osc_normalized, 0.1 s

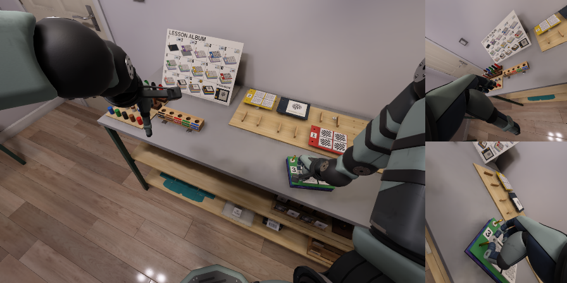R 394 -388 867, 0 0 -100, 95 -32 0, 6, tips 15 26 90, 16 51 91, 5 37 55, -8 32 50. L 476 61 1152, 0 0 -100, -100 0 0, 81, tips 13 10 103, 18 -89 104, 3 -89 105, -11 -90 102. Base. Camera 129 -17 1458, 62 -13 -77, -21 -98 0

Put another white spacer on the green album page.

[0.000, -0.001, -0.024, 0.000, 0.000, 0.000, 0.95, 0.000, 0.000, 0.000, 0.000, 0.000, 0.000, 0.000, 0.000, 0.000, 0.000, 0.000, 0.000, 0.000, 0.000, 0.000, 0.000, 0.000, 0.000, -1.00, 0.000, 0.000, 0.000, 0.000, 0.000, 0.000, 0.000, 0.000, 0.000, 0.000, 0.000, 0.000, 0.000, 0.000, 0.000]
